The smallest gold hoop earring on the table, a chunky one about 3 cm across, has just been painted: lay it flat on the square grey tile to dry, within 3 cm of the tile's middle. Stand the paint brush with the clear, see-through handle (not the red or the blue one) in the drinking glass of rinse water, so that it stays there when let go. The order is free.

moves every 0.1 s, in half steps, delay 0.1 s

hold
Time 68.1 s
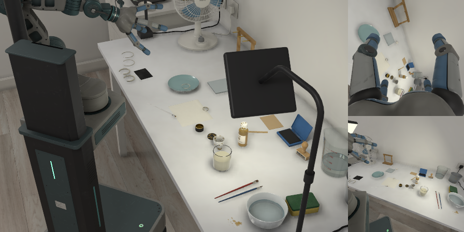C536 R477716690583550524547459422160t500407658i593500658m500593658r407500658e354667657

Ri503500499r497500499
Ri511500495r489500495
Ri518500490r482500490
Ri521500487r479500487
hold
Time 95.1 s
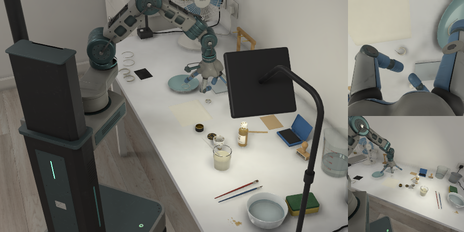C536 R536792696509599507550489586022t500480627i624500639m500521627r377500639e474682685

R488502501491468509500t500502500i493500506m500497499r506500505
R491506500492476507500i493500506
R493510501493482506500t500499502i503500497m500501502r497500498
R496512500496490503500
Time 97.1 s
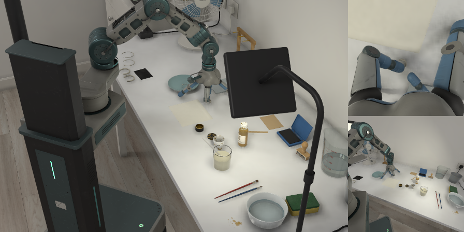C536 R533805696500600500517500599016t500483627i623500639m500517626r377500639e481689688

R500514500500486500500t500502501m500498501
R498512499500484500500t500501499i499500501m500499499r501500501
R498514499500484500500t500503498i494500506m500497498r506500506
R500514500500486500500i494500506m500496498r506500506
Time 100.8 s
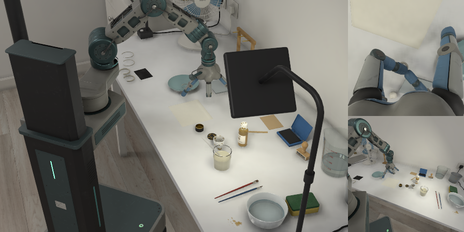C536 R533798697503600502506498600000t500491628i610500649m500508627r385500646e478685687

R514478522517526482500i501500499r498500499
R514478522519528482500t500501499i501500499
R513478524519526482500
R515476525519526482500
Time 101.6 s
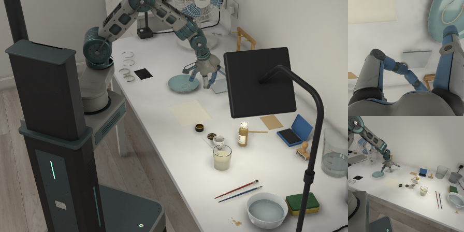C536 R541789708532592521541467585000t500491628i613500647m500508627r383500644e468680686

R525512532493522519500
R529516533489522524500
R528518535490522526500
R526518534489524528500
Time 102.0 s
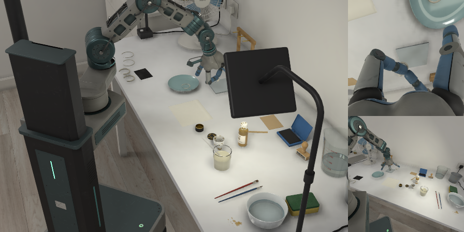C536 R546791715524596513558475577000t500491628i613500647m500508627r382500644e474684692

R527518532490524526500
R525520532492520523500
R519522525492516521500
R513526515494510513500
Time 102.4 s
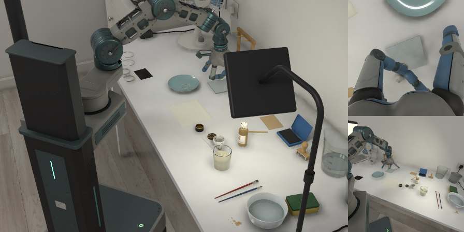C536 R551795722506600503574493567000t500491628i613500647m500508627r382500644e486695698

R507526508497506505500
R502520505
R502514501
R500508500
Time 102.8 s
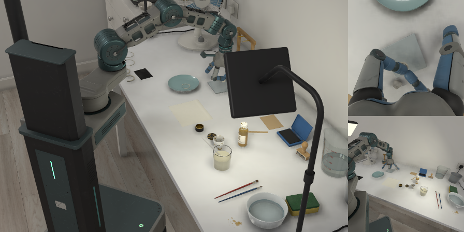C536 R552800724500600499578501563000t500491628i613500647m500508627r382500644e492702700

hold
hold
hold
R500506500i501500499
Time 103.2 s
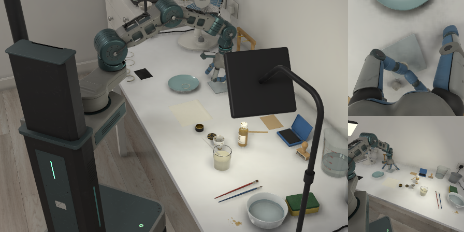C536 R552801724500600500578500563000t500491628i613500647m500508627r382500644e492703700

R498514499i502500499r499500499
R499516497502502501500i502500498
R501516498502506501500i502500498m500499499
R501516498500512500500r498500499
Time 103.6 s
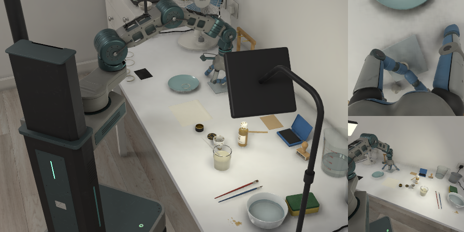C536 R552803724500600500578500562000t500491628i615500646m500508627r382500643e493704700

R499514502500514500500i502500499e500516504
R499512502500516500500i501500500
R500512500500514500500
R501512498i499500501
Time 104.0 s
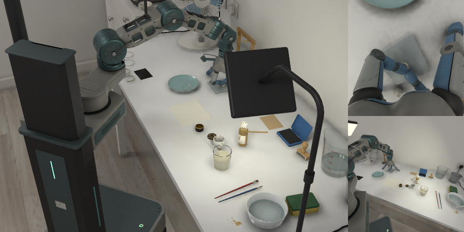C536 R552805724500600501584500554000t500491628i620500642m500508627r379500641e493706700

Ri500500499r501500501
hold
Ri499500500
R500500500500500500500i496500503
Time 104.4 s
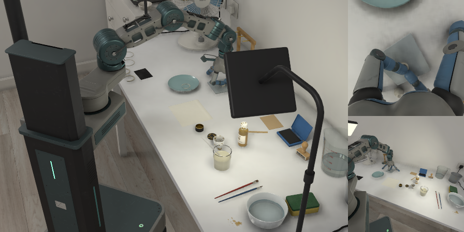C536 R552806724500600500585500553000t500491628i621500640m500508627r378500640e493707700

Ri499500501
hold
Ri499500501
hold
R500500500i498500502
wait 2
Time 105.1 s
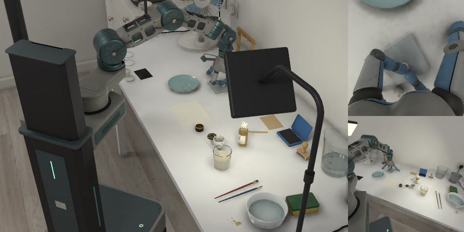C536 R552805724500600500584500554000t500491628i621500640m500508627r378500640e493706700

Ri497500503
Ri498500502m500499500r501500500
Rt500501500i499500500m500499500
Rt500499500i499500501m500501500r500500501
Rt500496500i500500499m500504500r502500502
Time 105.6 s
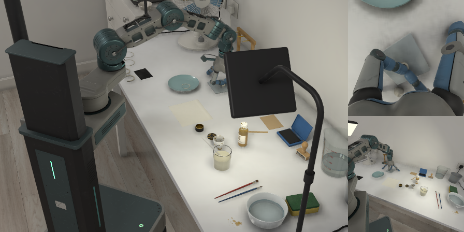C536 R552805724500600501584500553000t500491628i621500641m500508627r378500640e493706700

Rt500494500m500506500r501500501
Rm500504500r501500501
Rr501500501
Ri501500500
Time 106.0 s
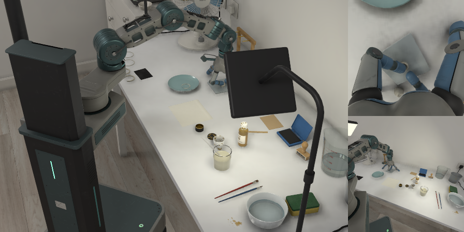C536 R552805724500600500585500553008t500486628i621500640m500513627r378500640e493706700

Rr501500500
R498500499500502500500i500500501
R499496497500504500500
R499482497i501500499
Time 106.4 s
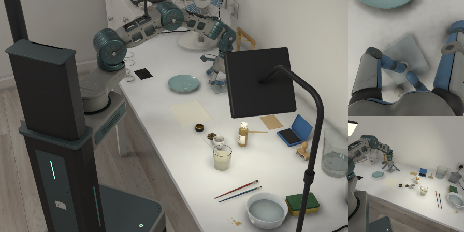C536 R552805724500600500585500553009t500485629i622500640m500513627r379500640e493706701

R498468499t500495499i500500499m500506500r499500500
R494456499503500495500t500486499i501500499m500516500r498500499
R489448495507500490500t500486499i501500499r498500498
R481440489511500481500t500490500
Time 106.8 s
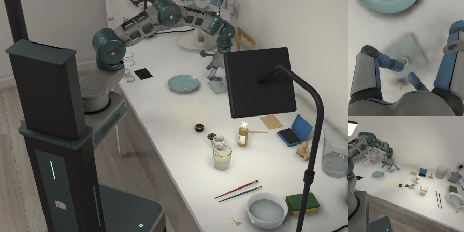C536 R552798723503600502585497552026t500477628i622500640m500522627r378500640e490702700

R475434484515502474500i501500499r499500499
R468432483518502471500i501500499
R468432483518502471500
R471434482516502470500
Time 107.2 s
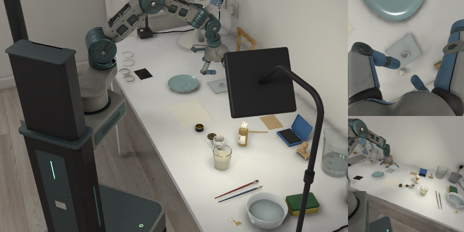C536 R547784720522597513583474549040t500470628i624500638m500529627r376500639e475686695

R472440485515502472500
R477456487512500479500
R486472491508500488500
R495488497
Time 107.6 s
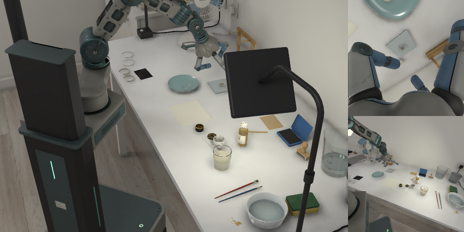C536 R542773718539590522577456545040t500470628i624500638m500529627r376500639e459675690

hold
R502500501500500500500
hold
hold
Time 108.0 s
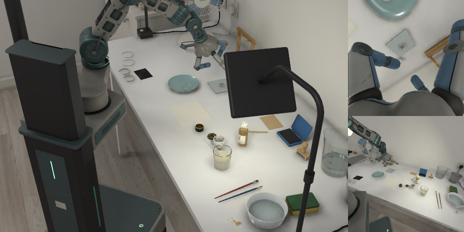C536 R541772717540588523577453544040t500470628i624500638m500529627r376500639e457674689

hold
hold
hold
hold
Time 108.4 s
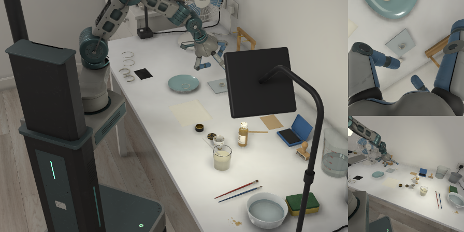C536 R541772717540588523577453544040t500470628i624500638m500529627r376500639e457674689

hold
hold
hold
hold
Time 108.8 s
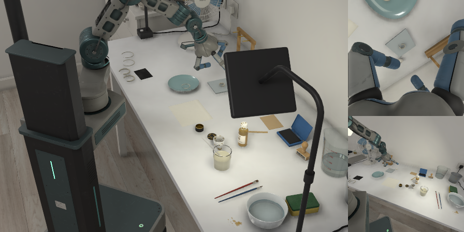C536 R542772717540588523577453544040t500470628i624500638m500529627r376500639e457674689

done
